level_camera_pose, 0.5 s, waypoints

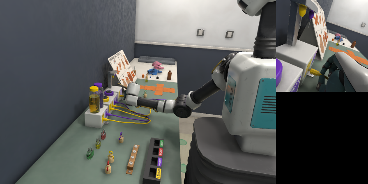R -61 542 1251, -31 87 38, 19 -34 92, 0, tips 18 37 106, 19 52 108, 7 45 62, -10 43 56, -22 42 51. Base. Camera 573, 2 37 93, 100 -5 0
R485636563469587538519466592000t500500500i500500500m500500500r500500500l500500500 B500500500

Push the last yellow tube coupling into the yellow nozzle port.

R487636563469587538519466592000t502515492i504485490r499501499 B500500501
